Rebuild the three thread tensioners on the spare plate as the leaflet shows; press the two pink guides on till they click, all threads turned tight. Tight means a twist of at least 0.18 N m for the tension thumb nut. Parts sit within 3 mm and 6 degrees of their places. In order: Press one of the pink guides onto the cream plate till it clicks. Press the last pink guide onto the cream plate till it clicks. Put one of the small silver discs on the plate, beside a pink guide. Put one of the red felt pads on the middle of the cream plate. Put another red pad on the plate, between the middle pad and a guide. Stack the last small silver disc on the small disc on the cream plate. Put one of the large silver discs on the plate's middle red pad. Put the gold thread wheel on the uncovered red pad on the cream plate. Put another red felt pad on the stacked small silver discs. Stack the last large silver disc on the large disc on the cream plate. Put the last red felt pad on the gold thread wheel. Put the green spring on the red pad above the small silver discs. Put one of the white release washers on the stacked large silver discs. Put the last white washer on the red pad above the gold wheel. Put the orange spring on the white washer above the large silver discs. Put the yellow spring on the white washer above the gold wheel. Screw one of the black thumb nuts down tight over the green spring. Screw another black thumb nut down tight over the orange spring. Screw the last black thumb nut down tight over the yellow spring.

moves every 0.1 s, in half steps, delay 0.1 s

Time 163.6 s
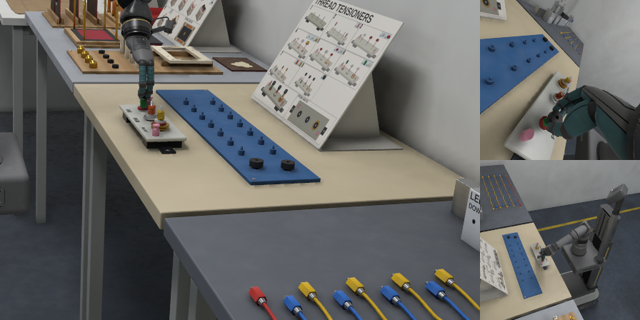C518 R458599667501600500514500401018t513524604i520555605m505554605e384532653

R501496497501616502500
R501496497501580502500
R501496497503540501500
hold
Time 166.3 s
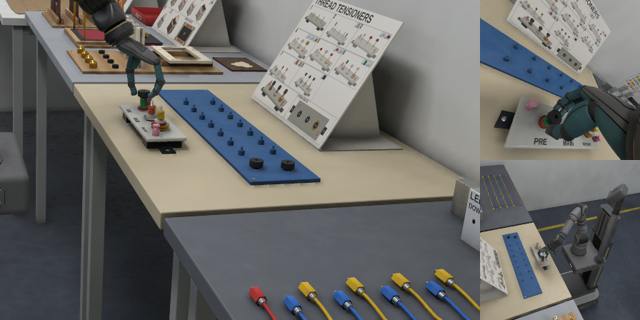C518 R458598667499600500600501494025t512520605i520558605m505558605e390525605

R502498499502378499500
R502500499500378500500
R504500498500378500500
R502500499500376500500
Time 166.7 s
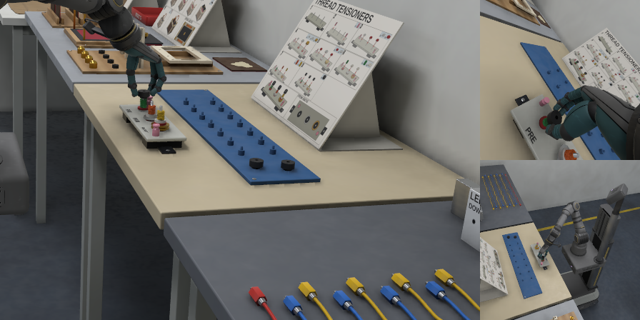C518 R458598667500600500576500565026t512520605i520558605m506559605e401541580

R502502499500376500500
R500502500500376500500e599618516
R500502500500376500500
R501500502500376500500
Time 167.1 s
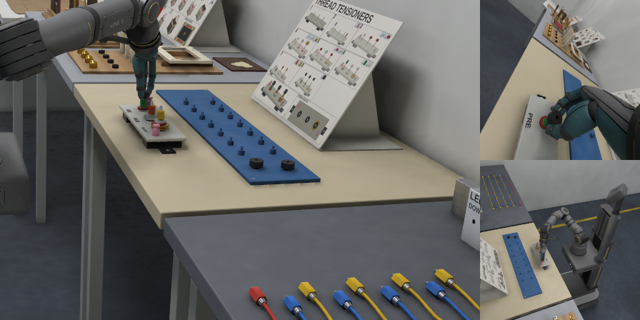C518 R458598666500600500508500600026t512520605i520558605m506559605e420565574

R503498501500382500500t500504500i500497500m500497500
R502498499500420500500t500506500i500495500m500495500
Rt500506500i500494500m500495500
Rt500501500i500494500m500497500
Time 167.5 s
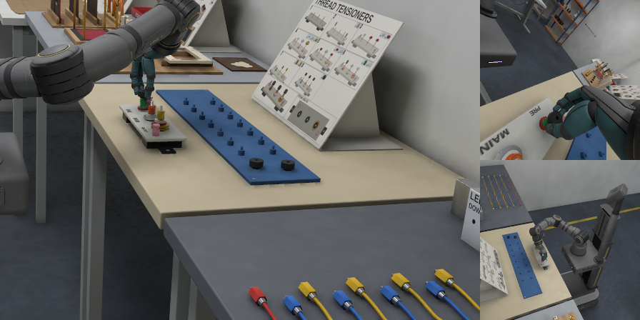C518 R458598667499600501441499580021t513522605i520556606m506556605e433574586

R500498500497510499500t500506498i500498499m500498499e497502495
R500498500497546499500t501513496i499496498m500495498
R502498499499586498500t502519494i499493497m499493497
R501498497500614500500m499492497e427458424
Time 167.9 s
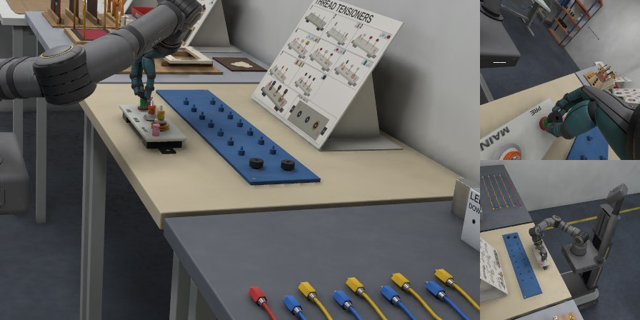C518 R458598667500600500445500584019t513523605i520554605m506555605e432574585

R502498499502622499500i499492498
R502496499502624499500m500491497
R502496499502624499500
R502498499502624499500m500491496e395366523
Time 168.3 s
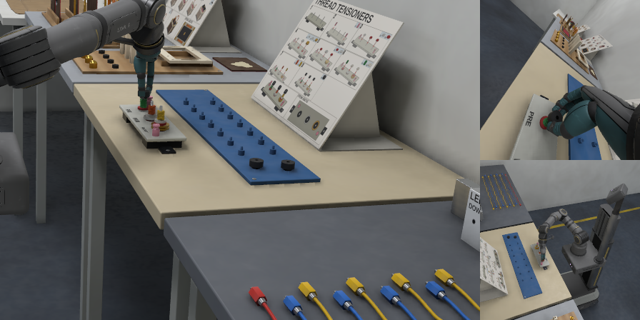C518 R458598667500600499516501599017t513525605i521554605m505556606e418563574

R502498499502622499500
R502498499500622500500
R502498499500624500500
R502498499500624500500
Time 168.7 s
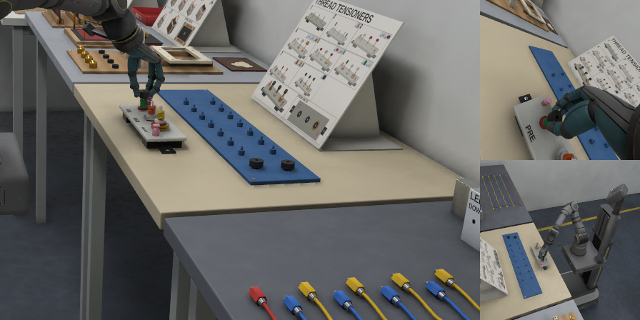C518 R458598667500600500581500559017t514525605i521554606m506556605e399538582

R501498497500624500500
R501498497499624498500
R503498496499624498500
R501496497497624499500
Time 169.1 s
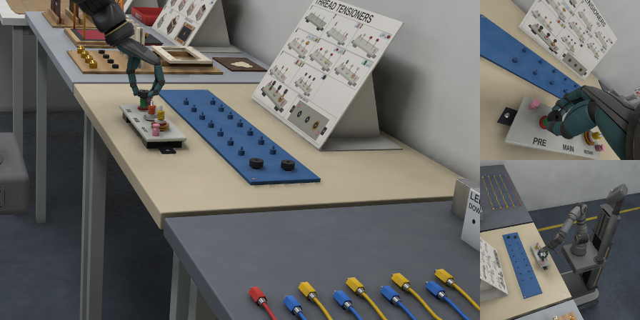C518 R458599667499600501599501485017t514525605i521554606m506555605e389524608

R501496497500624500500t499517494m499492497e458518686
R501496497500624500500
R500496496500622500500e508556648
R500496496498622501500
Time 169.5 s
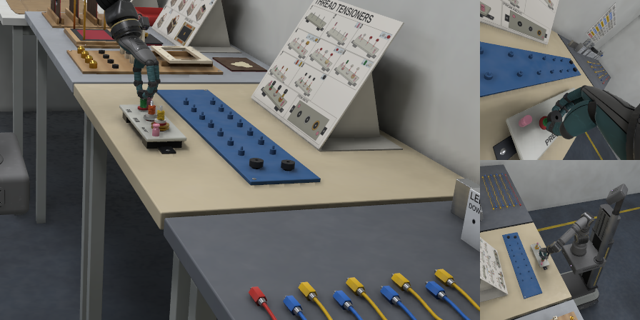C518 R458598667500600501559500419018t514524605i521554605m505555605e381526641

R500496496499622503500e556566595
R498496496501624502500
R498496496501616502500e573554544
R499496498501580502500
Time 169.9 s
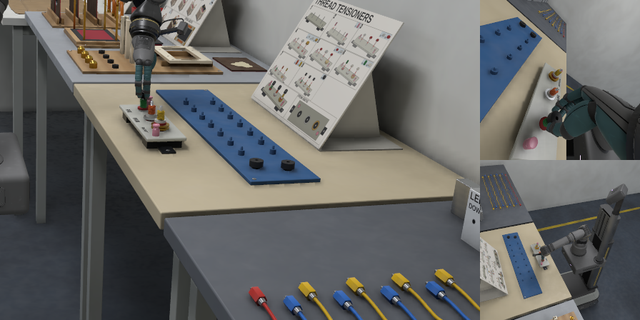C518 R459599667501600500485500401018t513523605i520553605m505554605e389538660

R499496498501540502500
hold
hold
hold
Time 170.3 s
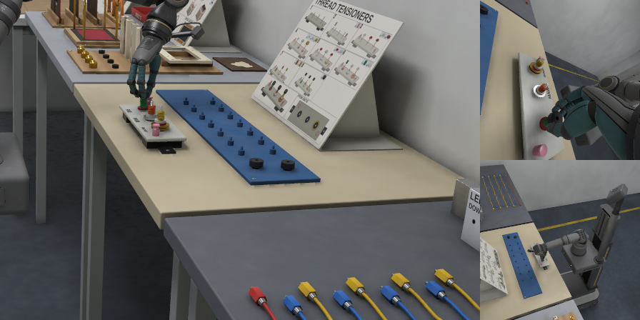C518 R459599667500600500450500413017t512524605i520553605m505555605e396543664

Rt501509498i499497499m500496499
R497496499501490502500t501500500i500500501m500499500
R497496499500454500500t500499500i500501500m500501500
R499498498500412500500t500499500i500502500m500502500e444458472
R499498498500384500500t499499499i500502499m500503499
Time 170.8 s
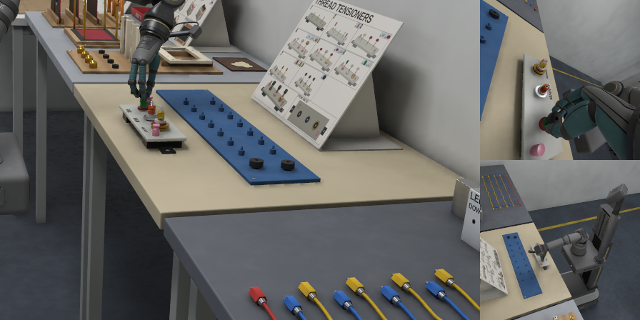C518 R459598667500600500465500406021t513521605i520554606m505555605e395542663

R499498498501376502500t498498500i500503500m500503500e433432424
R499498498500374500500
R500498500500374500500t499499500i500502500e468434371
R500500500500374500500i500502500
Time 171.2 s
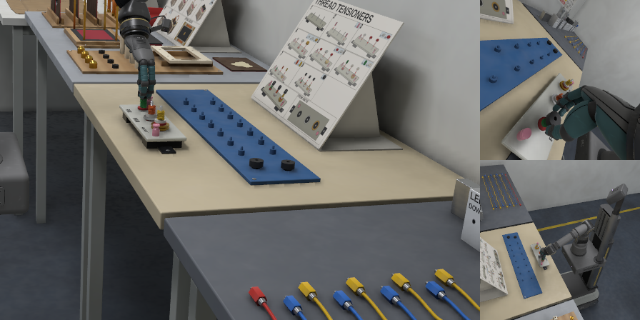C518 R458598666500600500539500408026t512519605i520557606m505558605e383531651

R500500500500374500500
R502502499500376500500t501501500e552486307
R503502501500376500500
R503500501502378499500e546534330
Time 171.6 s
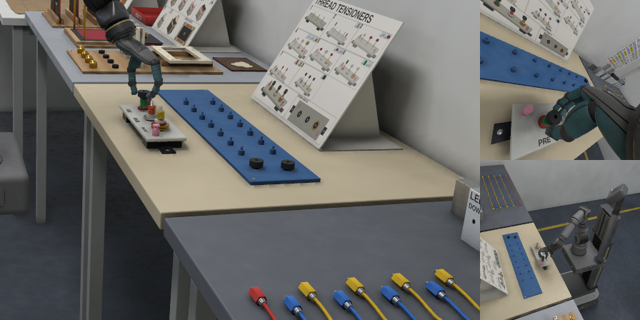C518 R458599666499600500593500464027t512519605i520558606m505559605e386523620

R500498500502376499500
R502498499502378499500
R502498499500378500500
R502500499500378500500
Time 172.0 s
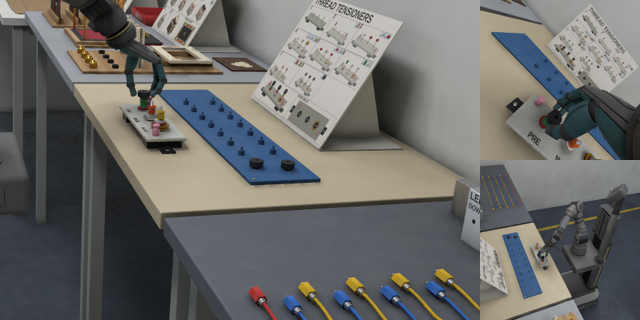C518 R458598667500600500591500541026t513520605i520559606m505559605e395532590

R504500498500378500500
R502502499500376500500
R502502499500376500500
R500502500500376500500e598616518
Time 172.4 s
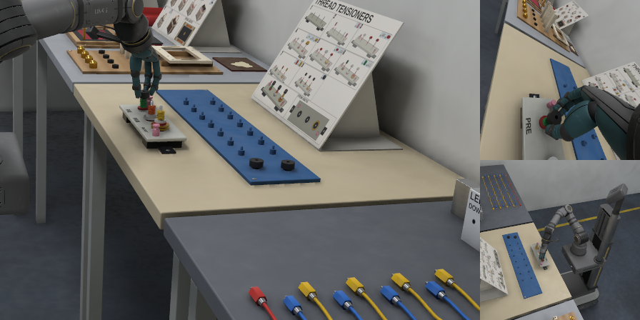C518 R458598666500600500536500593026t513520605i520559606m505559605e411555573

R500500500500376500500
R501500502500376500500
R501498502500382500500t500504500i500496500m500497500e574540582
R502498499500420500500t500506500i500494500m500495500
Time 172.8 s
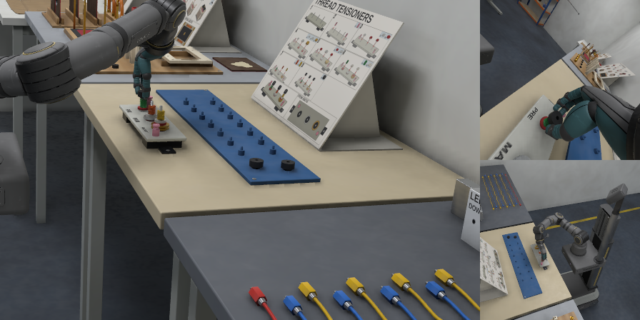C518 R458598667500600501460500592026t513520605i520559606m505559605e428573579

R502498499t500506500i500494500m500495500
Rt500500499i499494500m500495500
R500498500497508499500t500507498i499496499m500497499
R502498499497546499500t500514496i499494498m500495497
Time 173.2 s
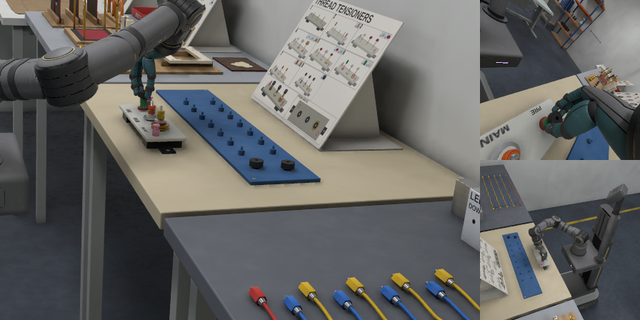C518 R458598667500600501438499578020t513521605i520554606m505555606e434576587

R501498497498586501500t501520494i499493497m500493496e449474436
R501498497500614500500
R502498499502622499500i498492497m499491497e416438434
R502498499502624499500t502516495i498491497
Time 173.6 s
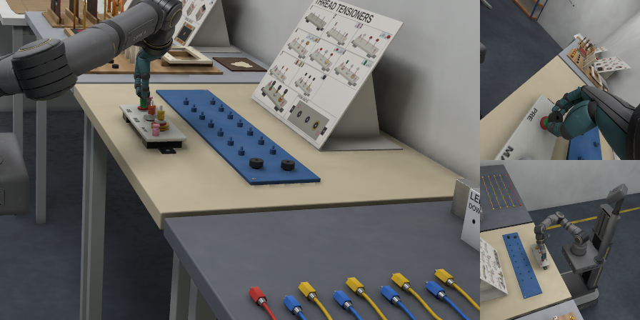C518 R458599666500600499486501599018t513525604i521554605m506556605e426571578

R502496499502624499500
R502496499502624499500e396364520
R502496499502624499500
R504498498502624499500
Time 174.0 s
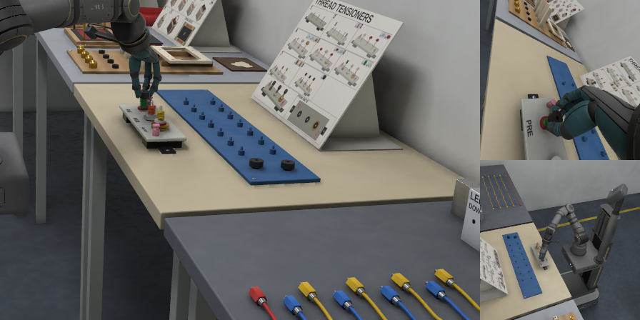C518 R458599667500600500560500580017t513525604i521554605m505555606e409552574

R503498496500624500500
R503498496500624500500
R503498496500626500500
R503498496499626498500
